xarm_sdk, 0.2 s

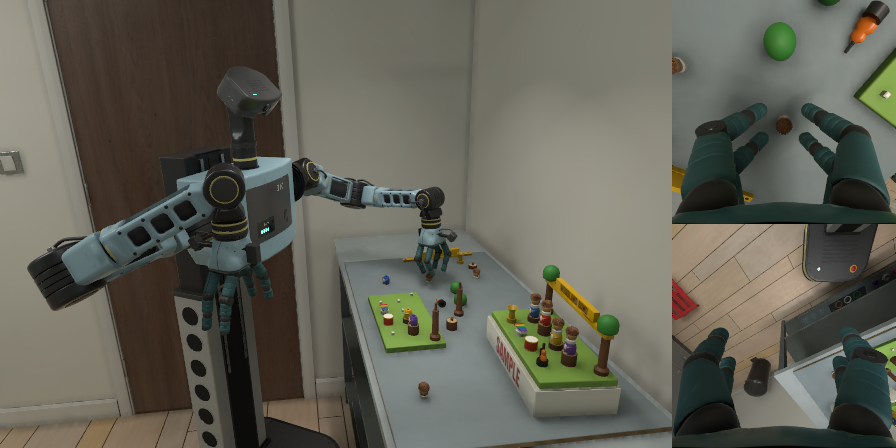R 280 -369 270, 0 0 -100, 0 100 0, 112, tips 19 -66 131, 19 66 131, -19 66 131, -19 -66 131. L 451 369 67, 8 -5 -100, -46 -89 1, 35, tips 19 26 131, 19 -25 131, -19 -26 131, -19 26 131. Base. Camera 762 -957 652, -41 86 -30, 91 42 -5
right.set_servo_cartesian([279.7, -369.4, 270.2, -179.9, -0.1, 180.0])
right.set_gripper_position(850)
right.move_thumb(18.6, -65.9, 131.1)
right.move_index(18.6, 65.8, 131.2)
right.move_middle(-18.6, 65.8, 131.2)
right.move_ring(-18.6, -65.8, 131.2)
left.set_servo_cartesian([451.0, 368.8, 67.4, 179.6, -5.4, -27.2])
left.set_gripper_position(265)
left.move_thumb(18.6, 25.7, 131.2)
left.move_index(18.6, -25.4, 131.2)
left.move_middle(-18.6, -25.8, 130.9)
left.move_ring(-18.6, 25.6, 131.0)
base.move(0.0, 0.0, 0.0)

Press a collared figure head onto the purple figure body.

right.set_servo_cartesian([279.9, -369.7, 269.9, -180.1, -0.2, 180.0])
right.move_thumb(18.6, -65.8, 131.2)
right.move_index(18.6, 65.7, 131.2)
right.move_middle(-18.6, 65.7, 131.2)
right.move_ring(-18.6, -65.7, 131.2)
left.set_servo_cartesian([454.4, 365.0, 64.8, 179.7, -0.2, -27.7])
left.set_gripper_position(267)
left.move_thumb(18.6, 25.1, 131.2)
left.move_index(18.6, -25.7, 131.3)
left.move_middle(-18.6, -25.7, 131.0)
left.move_ring(-18.6, 25.5, 131.0)
